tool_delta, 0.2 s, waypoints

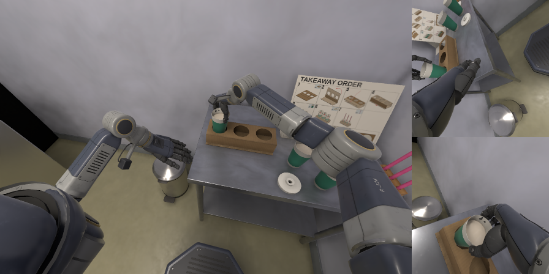R 67 499 545, 0 100 0, -40 0 92, 68, tips 15 7 124, 21 90 125, 4 90 125, -13 85 121, -27 87 109. L -165 547 338, -19 97 15, -98 -18 -5, 29, tips 56 -104 74, 27 -143 97, 5 -153 101, -18 -145 97, -40 -123 85. Base. Camera 648, 0 77 64, 100 0 0

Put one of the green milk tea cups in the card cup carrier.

R500500524500500500486t501515499i500488500m500496500r500500500l500500500 L500500500500500500501t500500500i500500501m500501500r500501499 B500500500
